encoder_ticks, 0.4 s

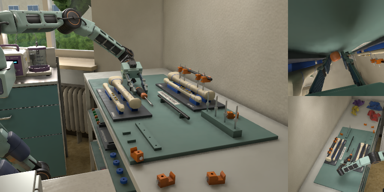R joints -34 83 -21 46 -34 89 -50, 613 35 35, -3 -91 -42, 100 -4 0, 40. Torso joints 348. Base. Camera 244 -1044 357, 32 90 -29, 94 -34 0
1660,2994,1814,2571,1660,3059,1475,40,348,0,0,2048

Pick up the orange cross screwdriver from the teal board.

1660,2994,1814,2572,1660,3059,1475,0,348,0,0,2048
